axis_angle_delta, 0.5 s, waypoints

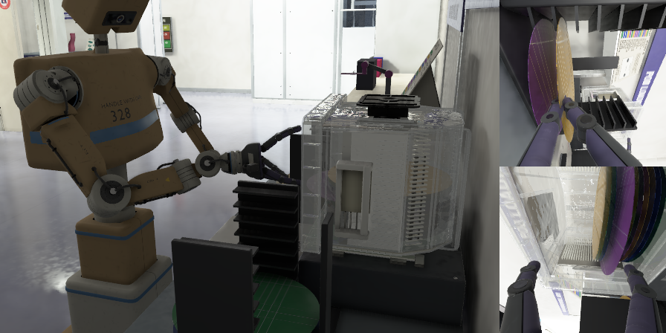R 593 -13 1098, 93 38 5, 5 1 -100, 126, tips 0 -75 146, 0 74 147. L 447 421 918, 98 -22 4, -3 1 100, 0, tips 0 -24 142, 0 -35 158. Base. Camera 885 -1255 1455, -31 91 -29, 95 32 -2

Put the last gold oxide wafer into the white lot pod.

right position: 4.8 0.0 1.1; rotation: 0.53 0.44 0.72 0.7; thumb: 0.0 0.0 -0.1; index: 0.0 0.0 -0.1
left position: -7.0 1.4 0.7; rotation: -0.02 -0.15 -0.99 6.9; thumb: 0.0 -3.7 -4.2; index: 0.0 6.1 -1.8
base: 0.0 -0.1 0.0
